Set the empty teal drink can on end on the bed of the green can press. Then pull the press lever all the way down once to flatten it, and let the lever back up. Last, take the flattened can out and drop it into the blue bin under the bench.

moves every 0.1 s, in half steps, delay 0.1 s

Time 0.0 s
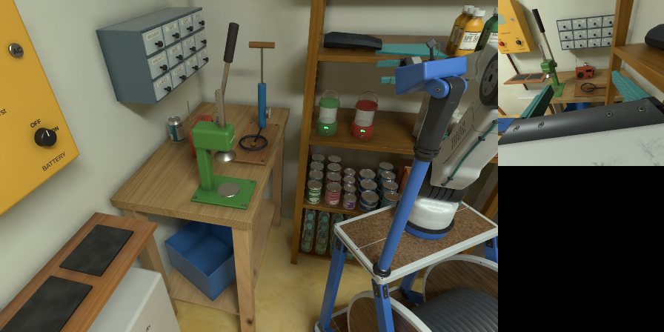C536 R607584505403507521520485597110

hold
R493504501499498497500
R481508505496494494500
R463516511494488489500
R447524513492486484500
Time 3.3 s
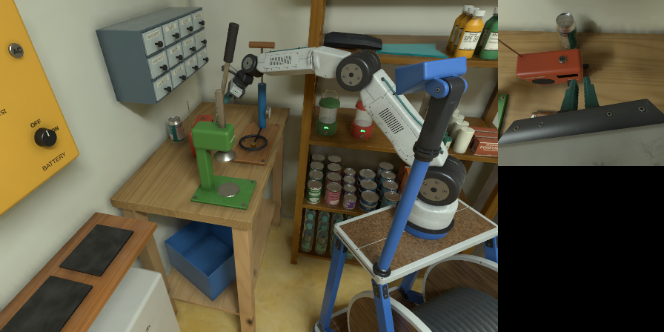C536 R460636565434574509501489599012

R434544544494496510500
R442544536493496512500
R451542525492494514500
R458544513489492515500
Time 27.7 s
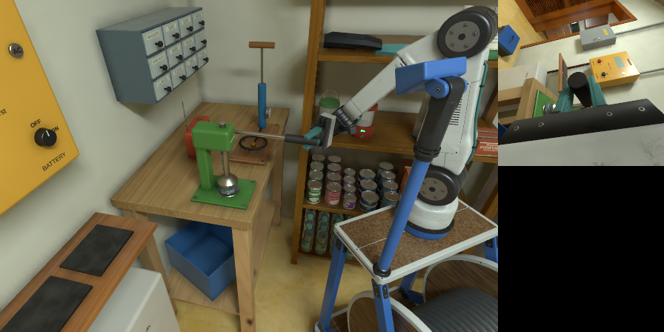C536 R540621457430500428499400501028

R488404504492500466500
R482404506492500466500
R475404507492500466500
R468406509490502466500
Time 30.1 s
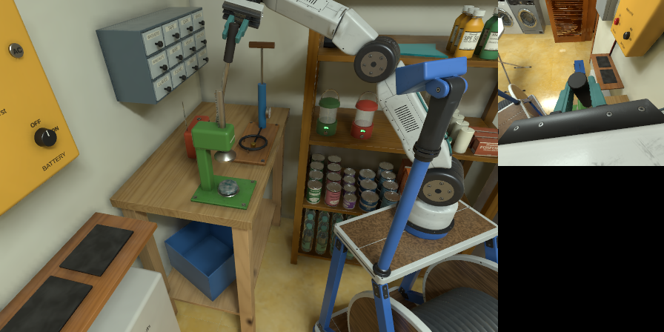C536 R484546471467549419406475523029

R497500503498500499540
R500502500500500500526
R500500500500500500500
hold
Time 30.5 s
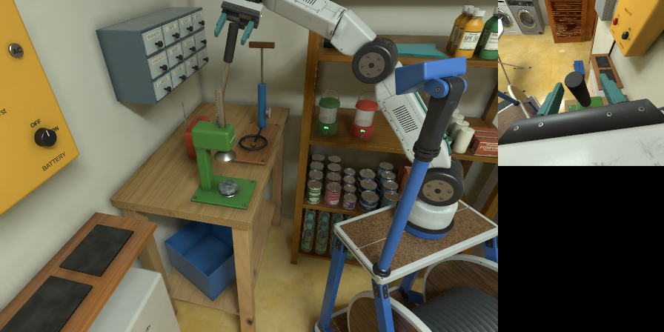C536 R484546471467549419406476524083

R500502500
hold
hold
hold
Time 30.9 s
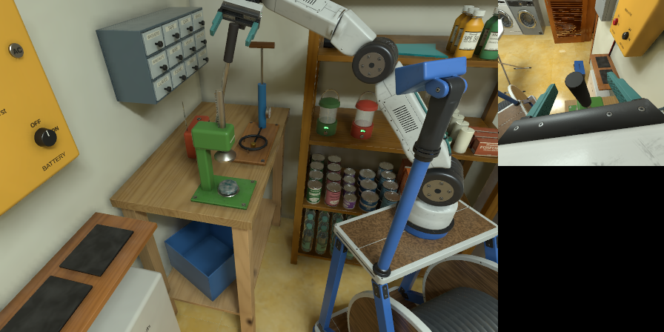C536 R484546471467548419406476524094

R498514504502504496500
R497532507505508493500
R496552514508512490500
R496572520510516487500
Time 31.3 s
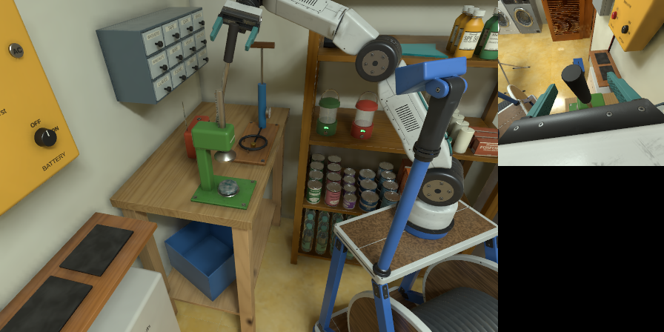C536 R483551472465552422406478527094

R496590524510522487500
R498602525512526488500
R503606523509526489500
R504608521506526490500
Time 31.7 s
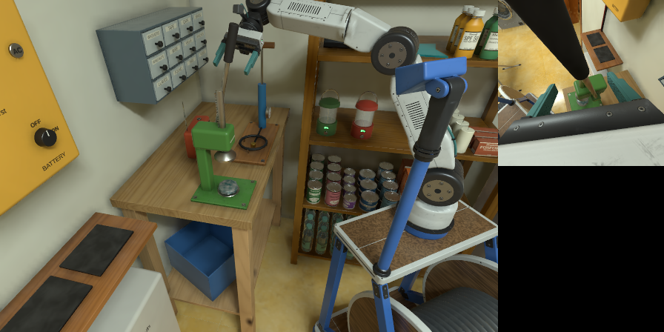C536 R482572478458560432410485542094

R506608516505528493500
R507610509504526495500
R509608504502524496500
R509610499497524497500
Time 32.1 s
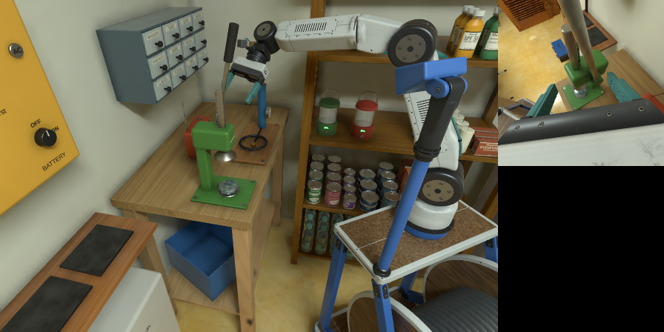C536 R484597481449564443420488558094

R509608493496524500500
R507608488495524502500
R503606482493522501500
R495604474492520503500
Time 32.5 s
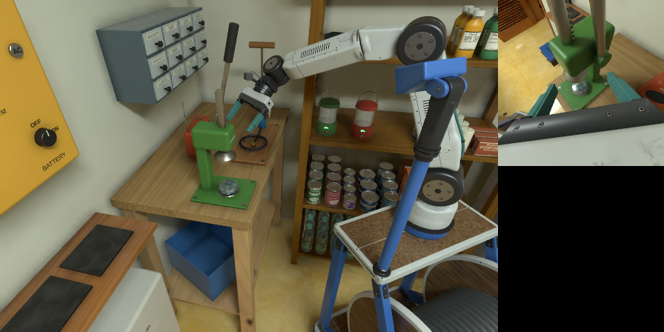C536 R485621479439562451432491573094

R487602469491518505500
R484596465491518507500
R477584467491518507500
R475568472491516505500
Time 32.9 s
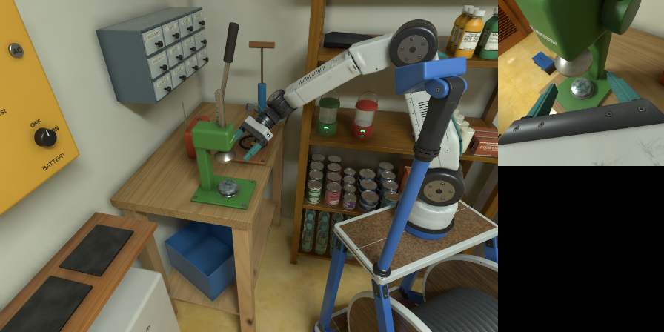C536 R482643471430556456443493582094

R479552478492512503500
R486532486495508502500
R492514492497504501500
hold
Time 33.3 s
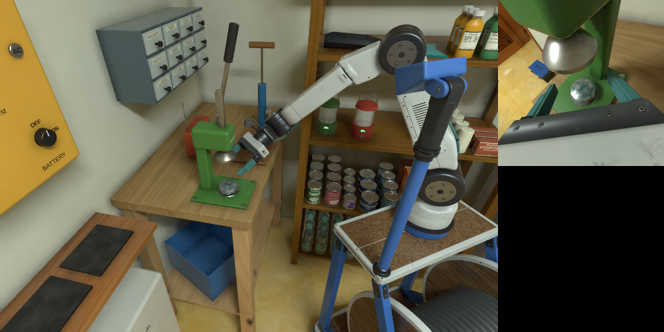C536 R478653467425552459450497587094

hold
R494510498499504502500
R488522493497508503500
R481534488494512504500
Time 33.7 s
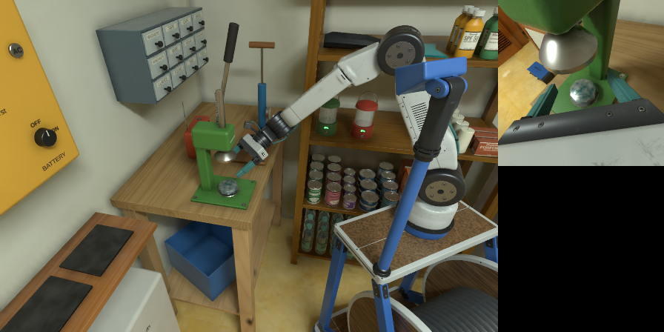C536 R477655467423551461453497588094

R478540486493514506500
R478544486494512504500
R482542490495510502500
R492540494498506499500
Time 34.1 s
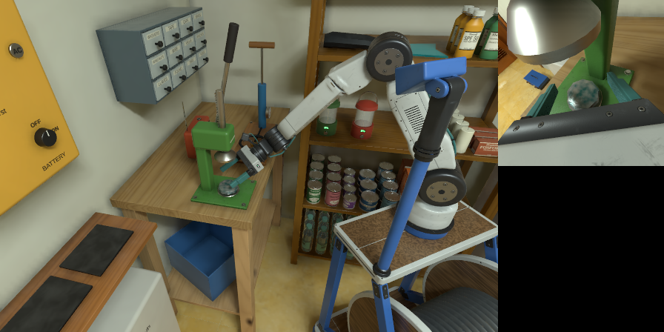C536 R472664464419547466461500592094

R500536500502502494500
R504528502
R504520502502500496500
R502512501
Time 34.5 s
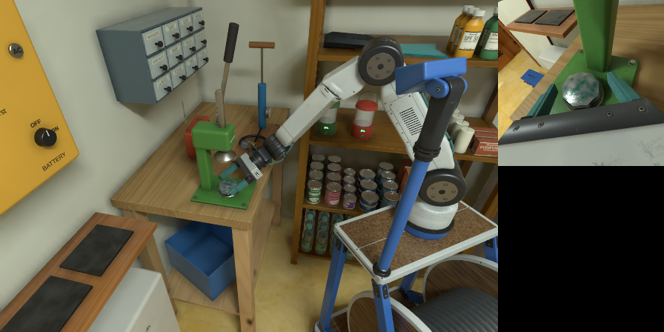C536 R472672464419549467463500593094

hold
hold
R500500500500500500475
hold
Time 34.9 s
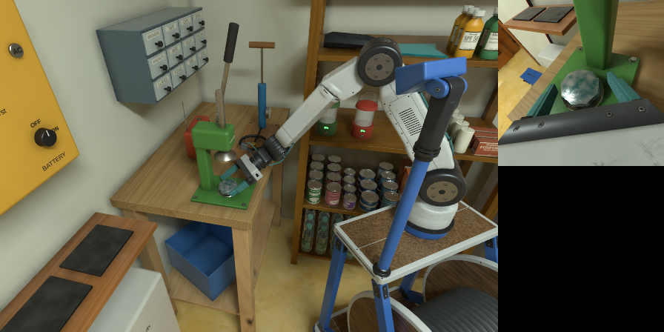C536 R472673464420550467463500593094

hold
hold
hold
hold
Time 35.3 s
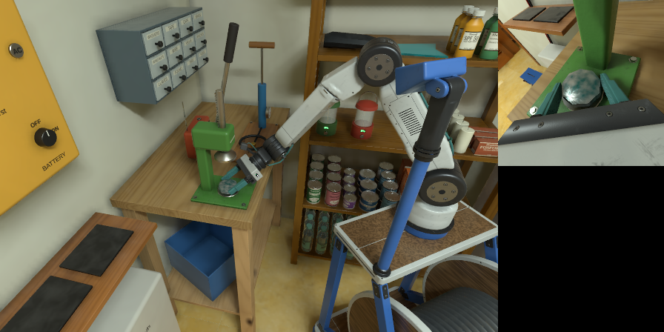C536 R472673464420550467463500593071

R502498501
R504490500
R512480498499500502500
R526474495497498503500
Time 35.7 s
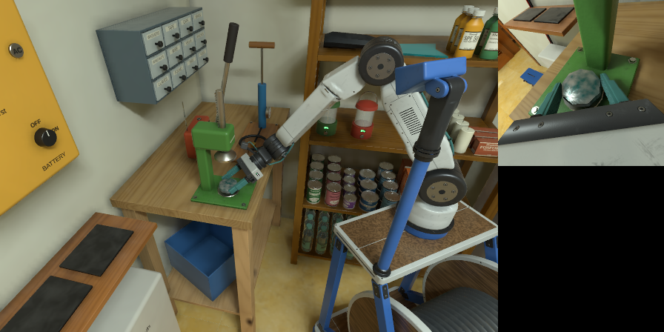C536 R473671464420550467463500593071

R539474495496498505500
R539480495496498505500
R530488495497498503500
R516496498
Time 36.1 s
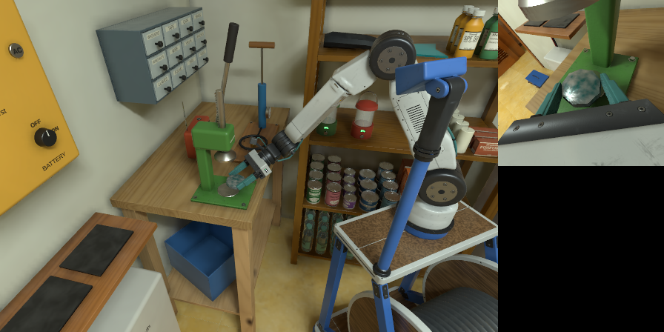C536 R481666463418546465461502592071

R504498500
hold
hold
R518500499498498499500
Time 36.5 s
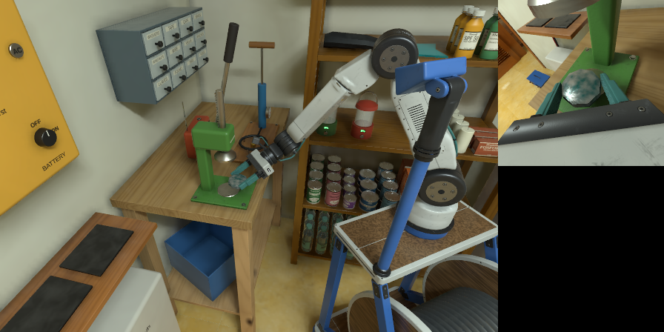C536 R482666463418546465461502592071

R538500496496496500500
R563500494495496502500
R582504491495494502500
R596512492493494501500
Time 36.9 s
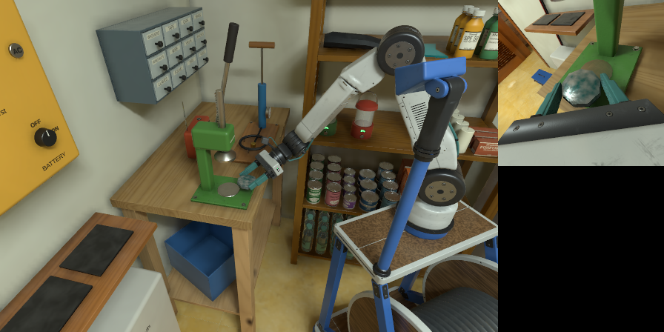C536 R493666462419544461459504591071

R602528495492496499500
R590542496491498496500
R571554501492498494500
R553570509495502491500
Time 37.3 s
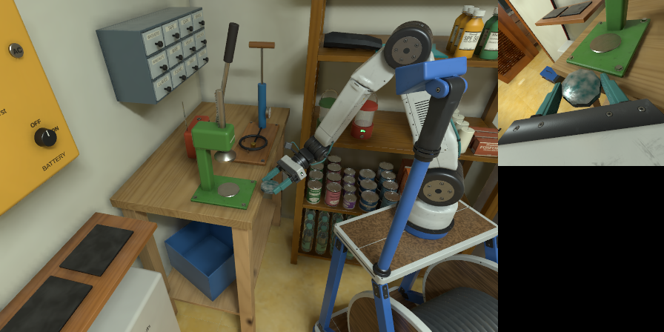C536 R513673461421542456457511589071

R535582515496506490500
R514596523496508490500
R498606532496508490500
R481608535497510492500
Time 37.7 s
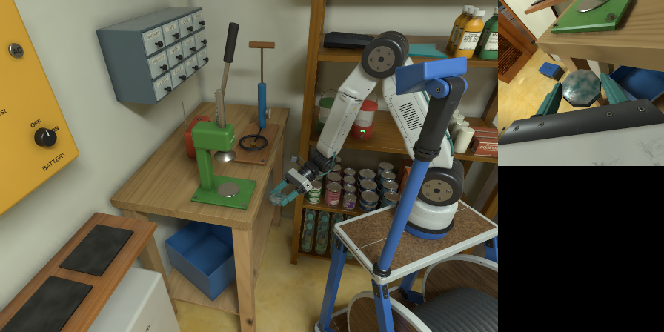C536 R519693465422547458462517591071

R468608536498510495500
R459606535497510497500
R452602537499510497500
R448598537499510497500
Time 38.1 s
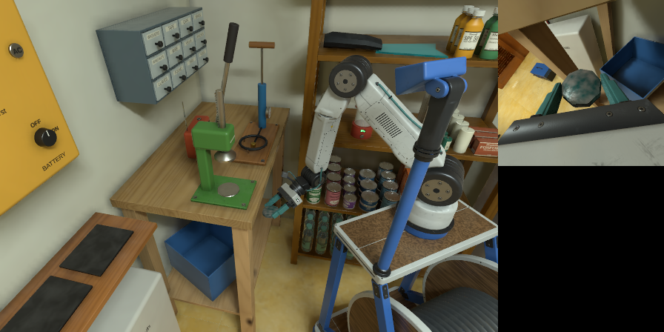C536 R511717473421548463469521593071

R446596536498510499500
R442594536500510500500
R437592537500510500500
R435590536498510499500
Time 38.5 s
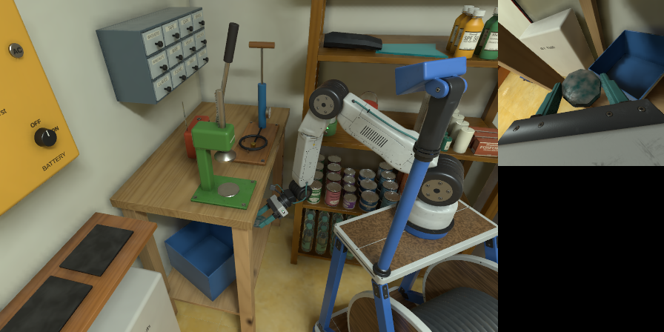C536 R499738481419549468476522595071

R435590538498510499500
R433588537500510500500
R431586536500510500500
R429584536498510499500
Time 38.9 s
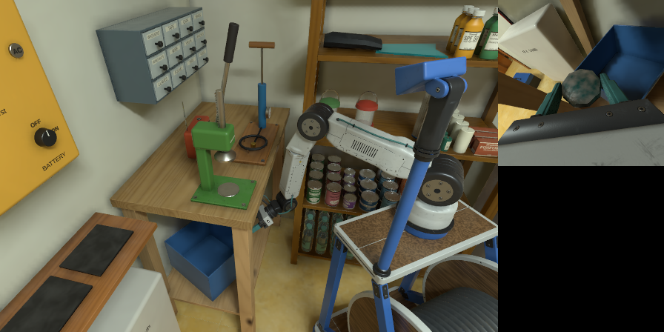C536 R484759489417548473482523596071

R429584536498510499500
R430582534501510498500
R430578534501510498500
R432572533502510496500
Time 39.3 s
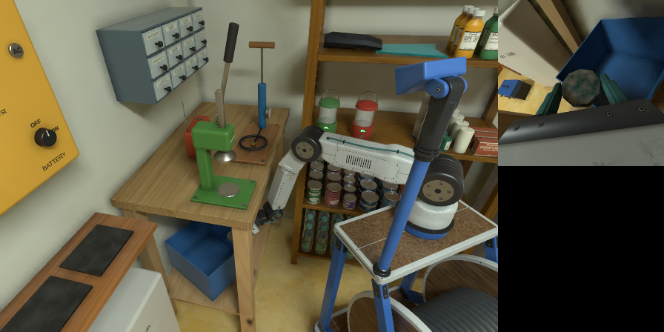C536 R468778497416549478489524596071

R434568529502510494500
R432570528503510493500
R434572529504512491500
R437574526506516490500
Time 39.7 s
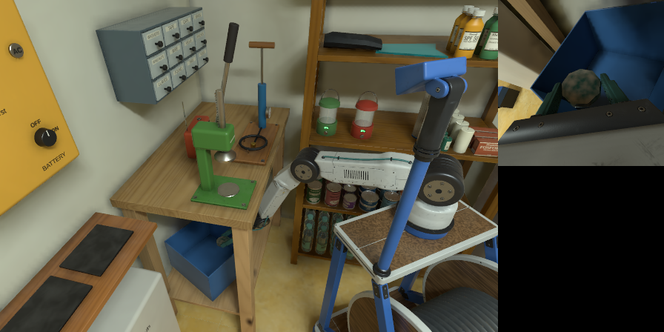C536 R453795503417553485497523597071

R444574525509520489500
R461566521509520489500
R476554516508520490500
R486538514507518494500
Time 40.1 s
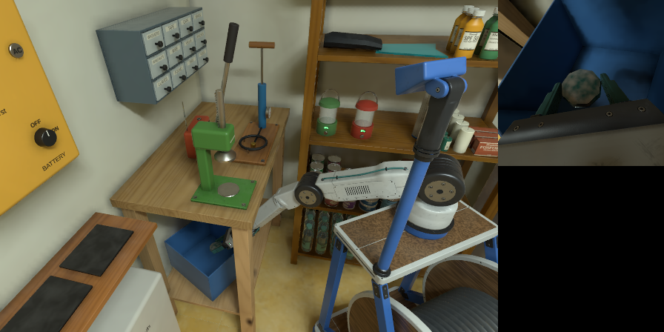C536 R444811508421561499512518598071

R492524508504512495515
R496510505
hold
hold
